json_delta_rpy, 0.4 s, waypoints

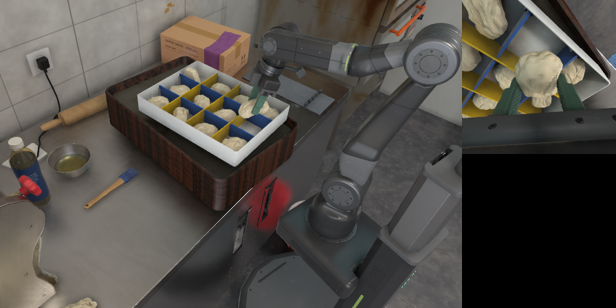R 386 93 1088, 12 22 -97, -87 49 0, 46. Base. Camera -266 757 1766, 53 -49 -69, -61 -79 8

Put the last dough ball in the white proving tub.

{"arm": {"position": {"x": 1.2, "y": 1.1, "z": 0.1}, "rotation": {"roll": -0.2, "pitch": 0.0, "yaw": 0.0}, "grip": 0.41}, "base": {"forward": 0.0, "left": -0.1, "turn_left": 0.0}}
